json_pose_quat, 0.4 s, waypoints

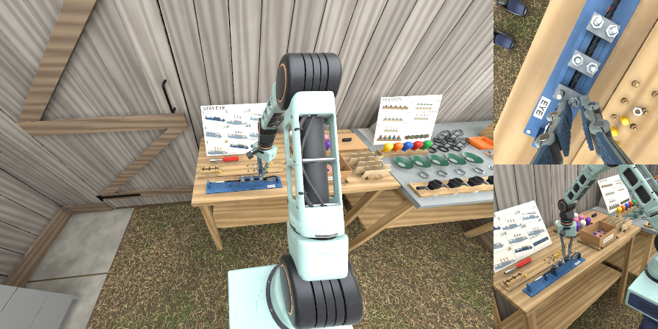R 541 -16 80, 1 1 -100, 75 67 1, 14. Base. Camera -1 126 726, 68 -8 -73, -12 -99 0
{"arm": {"position": [0.541, -0.016, 0.080], "rotation": [0.003, 0.409, 0.913, 0.004], "gripper": 0.014}, "base": [0.000, 0.000, 0.000]}

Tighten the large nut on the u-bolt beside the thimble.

{"arm": {"rotation": [0.004, 0.357, 0.934, 0.000], "gripper": 0.029}}
